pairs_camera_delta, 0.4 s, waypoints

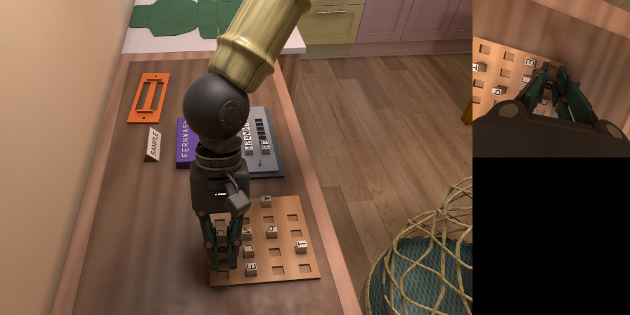R -21 145 572, 2 91 41, -100 6 -7, 15. Camera 555, 1 -71 -70

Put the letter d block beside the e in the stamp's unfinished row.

position x=+2 y=-26 z=-19 grip=-5
